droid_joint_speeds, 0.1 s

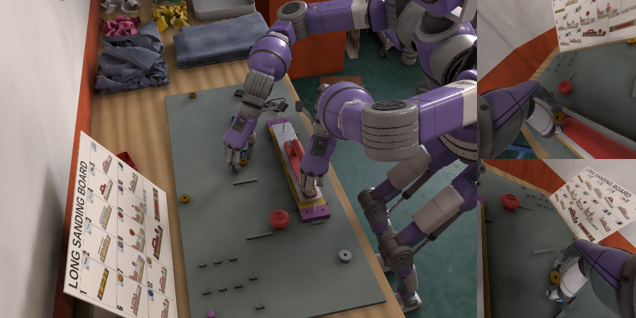R joints 103 37 -89 96 60 -49 27, 568 -43 25, 0 0 -100, 77 64 0, 38, tips 15 20 124, 23 74 126, 6 74 125, -10 40 67. L joints 133 28 -119 126 70 -98 154, 428 132 72, 0 0 -100, -57 -82 0, 18, tips 16 -30 124, 23 -63 125, 7 -63 125, -10 -43 56. Torso joints 392. Base. Camera 695 855 915, -9 -71 -70, -98 19 -7

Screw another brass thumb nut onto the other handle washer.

[0.00, 0.00, 0.00, 0.00, 0.00, 0.00, 0.00, 0.66, 0.002, 0.051, 0.000, -0.008, -0.054, 0.000, -0.001, -0.051, -0.001, 0.000, 0.000, 0.000, 0.00, 0.00, 0.00, 0.00, 0.00, 0.00, 0.00, 0.97, 0.000, 0.000, 0.000, 0.000, 0.000, 0.000, 0.000, 0.000, 0.000, 0.000, 0.000, 0.000, 0.000, 0.000, 0.000, 0.00]
